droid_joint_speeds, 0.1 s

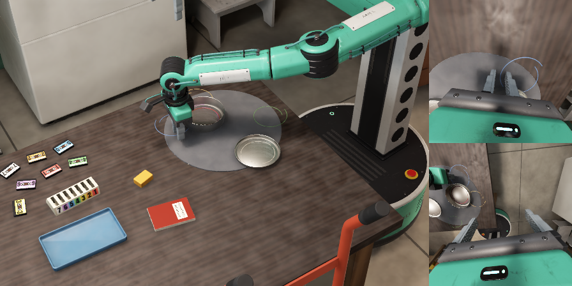R joints 107 39 -94 88 -77 98 -131, 639 -227 257, 0 0 -100, 0 -100 0, 110. L joints 84 -3 -95 36 90 -82 26, 767 -6 12, -1 0 -100, -23 -97 0, 22. Torso joints 581. Camera 1527 1211 1393, -42 -57 -71, -80 60 -2

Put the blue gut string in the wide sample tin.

[0.00, 0.00, 0.00, 0.00, 0.00, 0.00, 0.00, 0.00, 0.00, -0.01, 0.00, -0.02, 0.00, -0.01, 0.00, 1.00, 0.000]
